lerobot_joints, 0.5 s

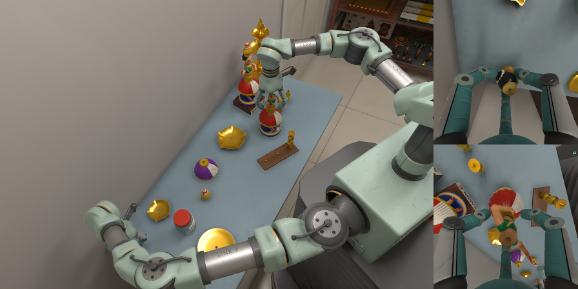R joints 95 15 -91 77 -121 113 65, 553 -49 162, -3 -2 -100, -77 63 1, 60, tips 0 -38 147, 33 19 147, -33 19 147. L joints 101 78 -119 69 -107 88 -149, 407 647 53, -1 0 -100, -39 -92 0, 35, tips 0 25 146, 22 -12 146, -23 -13 146. Torso joints 306. Base. Camera -74 477 1048, 54 -23 -81, -53 -84 -11
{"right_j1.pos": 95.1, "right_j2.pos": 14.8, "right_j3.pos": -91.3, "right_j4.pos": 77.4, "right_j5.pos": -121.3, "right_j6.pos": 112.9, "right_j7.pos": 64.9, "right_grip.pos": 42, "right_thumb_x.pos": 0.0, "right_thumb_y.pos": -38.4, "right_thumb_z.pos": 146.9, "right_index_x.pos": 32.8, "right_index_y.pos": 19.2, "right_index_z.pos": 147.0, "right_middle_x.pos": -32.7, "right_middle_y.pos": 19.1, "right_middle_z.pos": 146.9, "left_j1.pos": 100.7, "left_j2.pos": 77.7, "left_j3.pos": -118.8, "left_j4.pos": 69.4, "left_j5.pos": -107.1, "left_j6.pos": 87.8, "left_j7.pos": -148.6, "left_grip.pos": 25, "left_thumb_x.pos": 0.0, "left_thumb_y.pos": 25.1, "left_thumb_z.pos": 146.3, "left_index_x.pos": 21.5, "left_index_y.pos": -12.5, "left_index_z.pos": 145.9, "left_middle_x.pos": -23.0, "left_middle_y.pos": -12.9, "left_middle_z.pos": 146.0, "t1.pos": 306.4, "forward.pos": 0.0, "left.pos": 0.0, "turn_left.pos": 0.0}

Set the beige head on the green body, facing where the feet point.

{"right_j1.pos": 102.7, "right_j2.pos": 15.2, "right_j3.pos": -91.2, "right_j4.pos": 76.4, "right_j5.pos": -117.8, "right_j6.pos": 118.5, "right_j7.pos": 60.9, "right_grip.pos": 44, "right_thumb_x.pos": 0.0, "right_thumb_y.pos": -39.1, "right_thumb_z.pos": 146.9, "right_index_x.pos": 33.8, "right_index_y.pos": 19.7, "right_index_z.pos": 147.3, "right_middle_x.pos": -33.7, "right_middle_y.pos": 19.7, "right_middle_z.pos": 147.1, "left_j1.pos": 111.8, "left_j2.pos": 77.0, "left_j3.pos": -115.8, "left_j4.pos": 84.8, "left_j5.pos": -117.5, "left_j6.pos": 103.9, "left_j7.pos": -137.5, "left_grip.pos": 14, "left_thumb_x.pos": 0.0, "left_thumb_y.pos": 18.4, "left_thumb_z.pos": 143.8, "left_index_x.pos": 13.0, "left_index_y.pos": -7.6, "left_index_z.pos": 142.7, "left_middle_x.pos": -14.7, "left_middle_y.pos": -8.2, "left_middle_z.pos": 143.3, "t1.pos": 306.6, "forward.pos": -0.3, "left.pos": 0.0, "turn_left.pos": 0.0}
